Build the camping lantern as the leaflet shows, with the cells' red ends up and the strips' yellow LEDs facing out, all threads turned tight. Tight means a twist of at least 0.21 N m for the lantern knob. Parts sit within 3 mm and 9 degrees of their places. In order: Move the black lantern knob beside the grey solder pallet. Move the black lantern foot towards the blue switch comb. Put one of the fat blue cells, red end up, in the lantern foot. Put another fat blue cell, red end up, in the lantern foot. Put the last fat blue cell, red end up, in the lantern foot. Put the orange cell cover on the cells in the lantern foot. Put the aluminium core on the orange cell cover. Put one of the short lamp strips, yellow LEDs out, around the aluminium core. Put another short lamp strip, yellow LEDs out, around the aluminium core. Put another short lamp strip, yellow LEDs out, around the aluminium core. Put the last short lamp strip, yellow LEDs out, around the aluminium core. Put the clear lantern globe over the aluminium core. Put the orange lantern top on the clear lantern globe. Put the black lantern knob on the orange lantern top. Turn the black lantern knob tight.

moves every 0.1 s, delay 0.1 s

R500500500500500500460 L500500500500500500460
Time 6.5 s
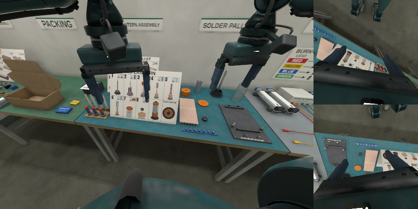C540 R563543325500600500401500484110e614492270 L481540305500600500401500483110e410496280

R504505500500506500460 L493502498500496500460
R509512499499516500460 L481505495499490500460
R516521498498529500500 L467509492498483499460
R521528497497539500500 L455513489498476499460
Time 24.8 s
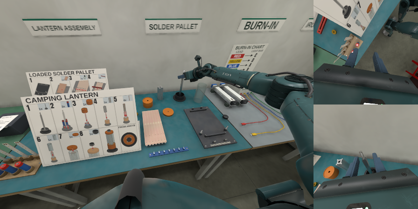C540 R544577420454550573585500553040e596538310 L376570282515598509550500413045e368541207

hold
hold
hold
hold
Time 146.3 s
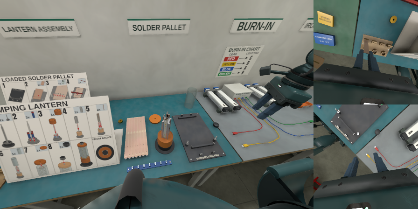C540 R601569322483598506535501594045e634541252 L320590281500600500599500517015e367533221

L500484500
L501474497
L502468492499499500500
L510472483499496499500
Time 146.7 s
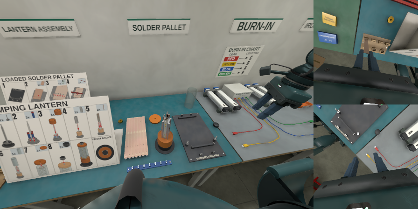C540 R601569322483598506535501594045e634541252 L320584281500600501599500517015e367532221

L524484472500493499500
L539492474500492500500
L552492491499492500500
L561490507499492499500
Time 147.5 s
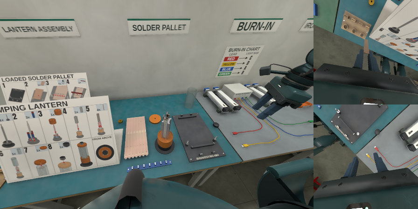C540 R601569322483598506535501594045e634541252 L355571274499600500593501537015e369543205

L564489511499492499500
L564489511499492499500
L564489512500492499500
L563489511500492498500
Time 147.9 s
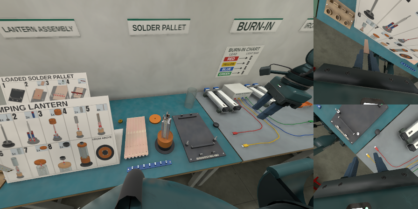C540 R601569322483598506535501594045e634541252 L381566279499600500588501548015e368539210

L563490511499491498500e499471531
L564490511499491499500e501465536
L563489511500492499500e507458539
L564489511500492499500e511458543
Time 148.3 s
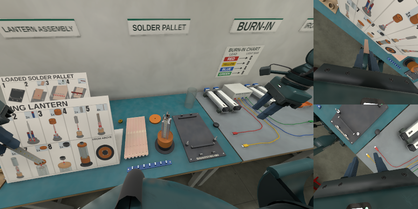C540 R601569322483598506535501594045e634541252 L411561284499600500580501559015e367527223

L564489511500491499500e517457546
L564490511499491499500e524458548
L563489511500492499500e531459547
L564489511500492499500e537461546
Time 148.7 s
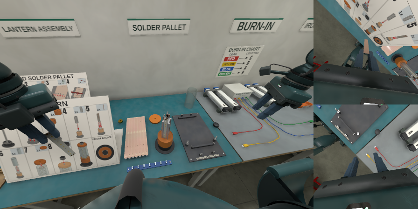C540 R601569322483598506535501594045e634541252 L437556288499600500573501569015e375508242

L564489511500491498500e542464543
L564490511500491498500e547468539
L563490511500492499500e551471536
L564490511499492499500e555475533
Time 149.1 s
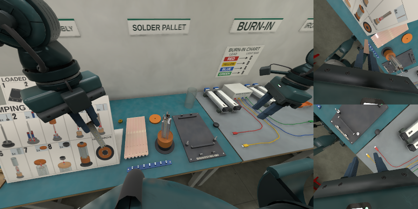C540 R601569322484598506535501594045e634541252 L463552292499600500564500577015e392493260

L564489512499491499500
L564489512500491499500
L564489511501492499500
L564490511500492499500
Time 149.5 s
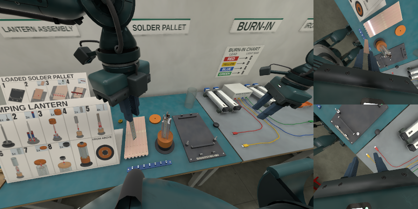C540 R601569322484598506535501594045e634541252 L487547296499600500555501583015e416484272

L564490511500492499500
L558491518500491499500
L549491529501490499500
L532495534500491499500
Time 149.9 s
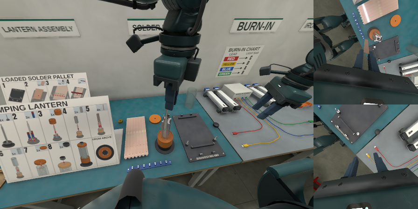C540 R601569322483598506535501594045e634541252 L514542303499600500543501590015e441482277

L513498531500494499500
L501500523
L499500511
hold
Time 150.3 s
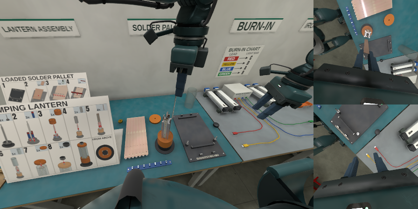C540 R601569322483598506535501594045e634541252 L520541314500600500536500593015e452486281

hold
L500501500500499500500
hold
hold
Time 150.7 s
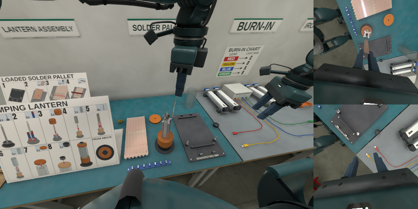C540 R601569322483598506535501594045e634541252 L520542314500600500536500593015e452486281

L496505501499500499500
L492509502499500498500
L493510502499500498500
L497508501
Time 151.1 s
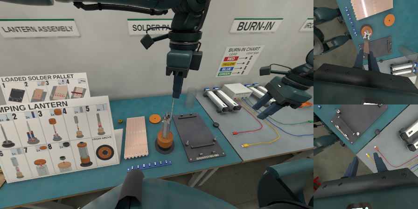C540 R601569322483598506535501594045e634541252 L518544315502600499536501593015e450487282

L499506500
L499505500
L499504500
L500506500
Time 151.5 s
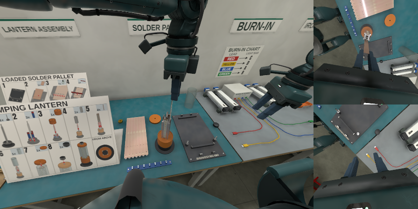C540 R601569322483598506535501594045e634541252 L518546315502600499536500593015e448487283

L500507500
hold
hold
L500499500
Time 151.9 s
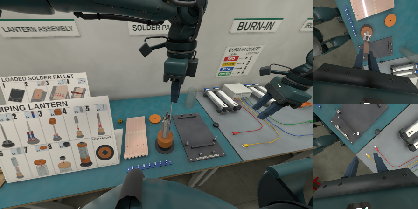C540 R601569322483598506535501594045e634541252 L517548315502600498536501593015e448488283

L500501500
L500507500
L500515500
L500524500
L500530500
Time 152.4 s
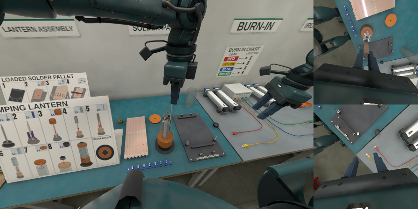C540 R601569322483598506535501594045e634541252 L518550315502600499536501593015e448489284

L500532501
L500531501
L500530500
L499527500
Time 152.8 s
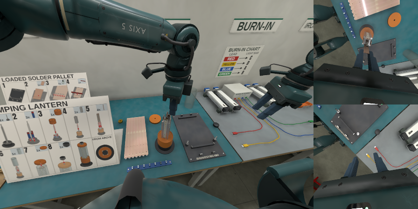C540 R601569322483598506535501594045e634541252 L518564315502600498536501593015e448493287

L499521500
L499514500
hold
hold
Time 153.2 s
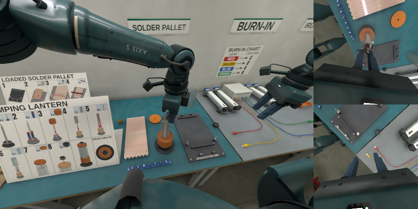C540 R601569322483598506535501594045e634541252 L518573315502600498536501593015e449496289

hold
L500500500500500500510
hold
L500500500
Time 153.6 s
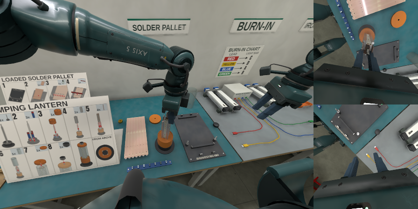C540 R601569322483598506535501594045e634541252 L518573315502600498536501593016e449496289

hold
L500494500
L500482500501500501500
L500471500
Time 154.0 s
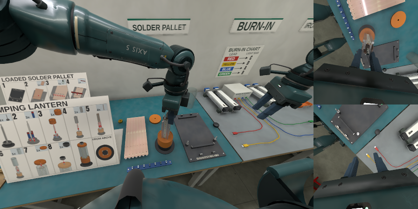C540 R601569322483598506535501594045e634541252 L517573315502600498536501593025e449496289

L500466500501500502500
L491468498501502502500
L476475493500506501500
L459485489500510501500
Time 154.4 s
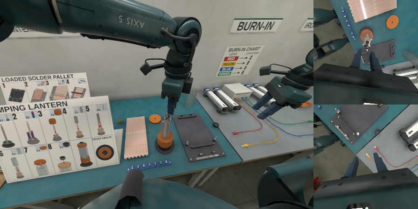C540 R600569322483598506535501594045e634541252 L515558314500600501538500593025e448490285

L446497487500513502500
L440505486501514502500
L439507486501515502500
L439507485501515502500e446502478
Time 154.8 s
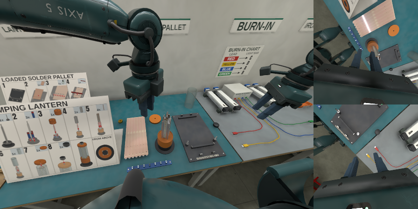C540 R601569322483598506535501594045e634541252 L492557309498600502555499584025e427487280

L439507485501515502500
L439507485501515503500
L439507486501515503500
L439508486501515502500
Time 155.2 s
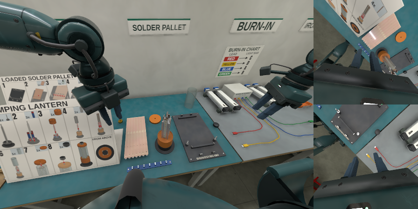C540 R601569322483598506535501594045e634541252 L466560303496600505572499570025e404490270

L439508486501515502500
L439507485501515502500e455527455
L439507486501515502500e459531451
L440507486502515502500e464538449
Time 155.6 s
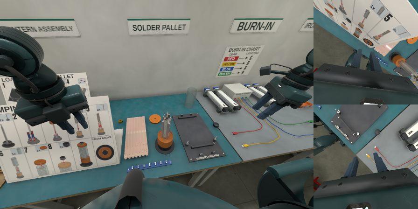C540 R601569322483598506535501594045e634541252 L443562298496600508584499555025e383501253

L440508486502515501500e470543447
L439507486501515501500
L439507486501515502500
L440507486502515502500
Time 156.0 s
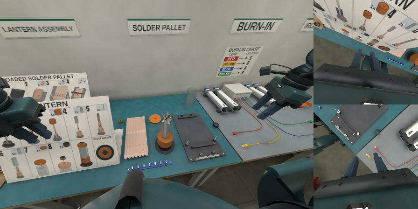C540 R601569322483598506535501594045e634541252 L415565292497599512595499532025e369519230

L439507486502515501500
L440507486502514501500
L441508487502514501500
L449506489502512501500e506528480
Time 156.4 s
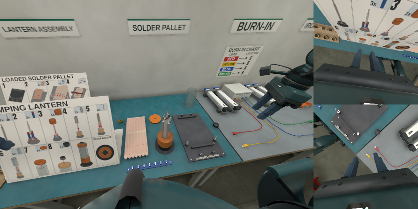C540 R601569322483598506535501594045e634542252 L390568286499599516599499512025e367538212

L462505491501509501500
L477503495501506501500
L489501498500502501500
hold
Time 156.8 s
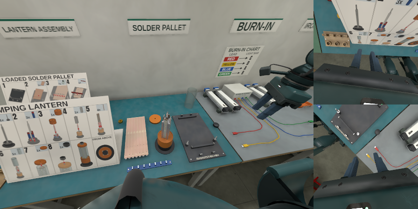C540 R601569322483598506535501594045e634541252 L376570283501598518600499500025e369547205

hold
hold
B500499502
B498495509
B495489519
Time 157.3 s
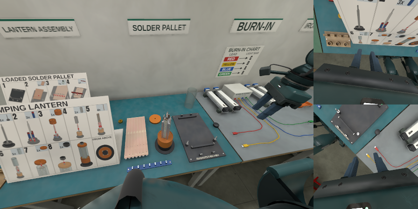C540 R601569322483598506535501594045e634541252 L375570283500598517600500500025e369547205

B493483529
B491477538
B489472545
B488468552
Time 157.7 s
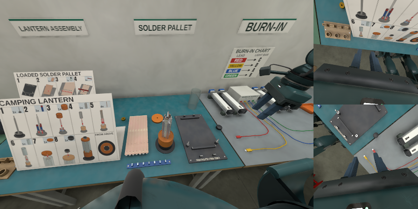C540 R601569322483598506535501594045e634541252 L375570283500598517600500500025e369547205

B487466556
B487464560
B487463561
B487462561
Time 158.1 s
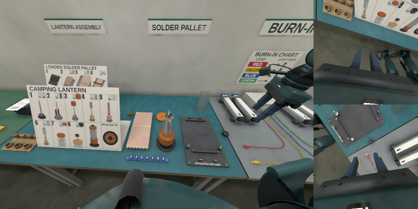C540 R601570322483598505535501594045e635541255 L375570283500598517600500500025e372547201

B487464559
B487467556
B488470550
B490474544
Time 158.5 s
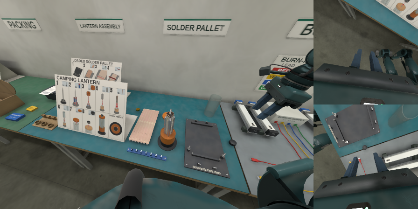C540 R600570322483598505535501594045e634541252 L375569283500598518600500500025e369547205

B492479535
B494484526
B496490517
hold
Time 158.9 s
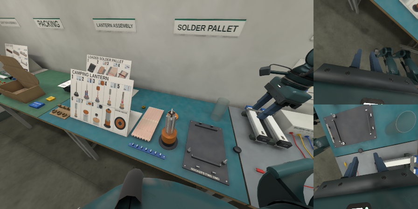C540 R601570322483598505535501594045e634541252 L375569283500598518600500500025e369547205

hold
hold
R499503512499506499540 B500499501
R499507525499513497540
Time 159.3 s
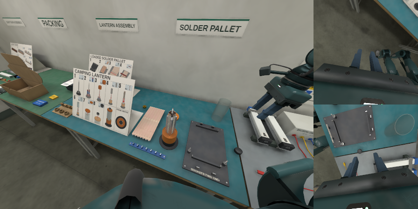C540 R601569322483598506535501594045e634541252 L375570283500598517600500500025e369547205

R498510539498520496540
R497512548497525495532
R497513554496527495500
R497514555496528495500
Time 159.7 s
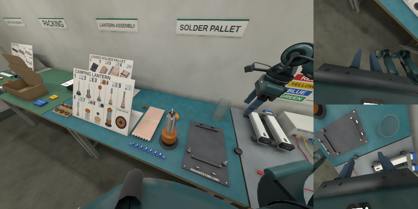C540 R600573337490599506558501581074e632534264 L375570283500598517600500500025e369547205

R497514553496528496500e473479551
R496513550496526496500
R497509539497520497500
R498507526498514498500
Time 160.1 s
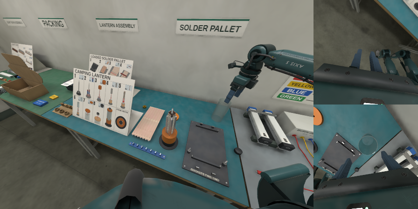C540 R599579356497600502583501556088e621525286 L375570283500598517600500500025e369547205

R499503513500508499500
hold
hold
R501500500
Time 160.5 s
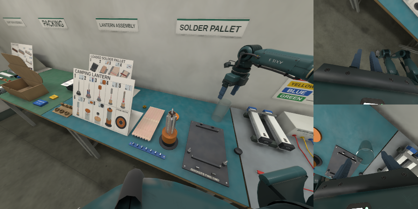C540 R598581366500600500592500540088e615524292 L375570283500598517600500500025e369547205

R501502499
R501508494
R501516489
R501522491
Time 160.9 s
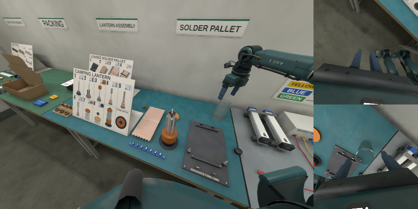C540 R598582366500600500591500540088e616525291 L375570283500598517600500500025e369547205

R500524496
R500521499
R500516500
R500508500
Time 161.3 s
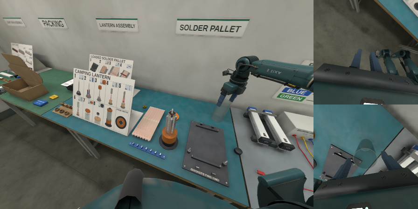C540 R598592362500600500591500541088e618528290 L375570283500598517600500500025e369547205

hold
hold
hold
hold
R500500500500500500473
